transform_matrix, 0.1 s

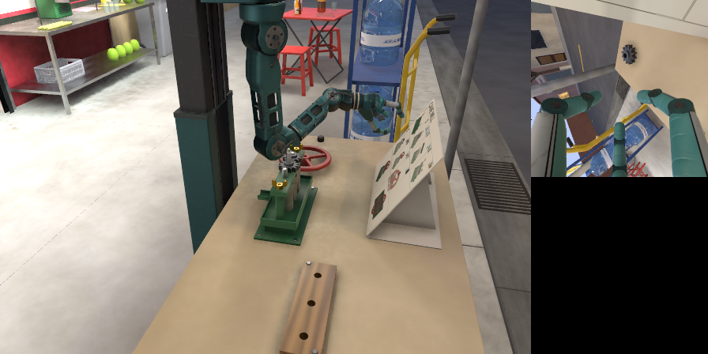R 464 278 145, 67 47 -58, -73 28 -62, 60, tips 0 -39 152, 33 19 152, -33 19 152. Base. Camera 396 -1189 719, -23 84 -49, 97 25 -2
matrix: 0.126 -0.730 0.672 0.464 -0.837 0.285 0.467 0.278 -0.532 -0.621 -0.576 0.145; gripper: 0.060; thumb: 0.000 -0.039 0.152; index: 0.033 0.019 0.152; middle: -0.033 0.019 0.152
base: 0.000 0.000 0.000

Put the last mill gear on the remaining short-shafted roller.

matrix: 0.100 -0.778 0.620 0.496 -0.843 0.265 0.469 0.324 -0.529 -0.569 -0.629 0.130; thumb: 0.000 -0.038 0.152
